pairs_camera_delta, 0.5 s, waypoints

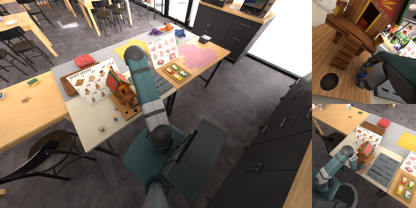R -153 -9 997, -1 50 87, -36 -81 46, 32, tips 16 23 124, 21 70 125, 4 70 125. Base. Head -51 58. Camera 864, 0 -53 -85

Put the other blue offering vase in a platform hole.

position x=-3 y=-20 z=-43 rotation rx=-0.4 ry=-0.4 rz=-0.6 grip=+10 thumb thumb_x=+0 thumb_y=-5 thumb_z=+0 index index_x=+0 index_y=+5 index_z=+0 middle middle_x=+0 middle_y=+6 middle_z=+0 | base forward=+0 left=+0 turn_left=+0.0 | head pan=+0.1 tilt=+0.0
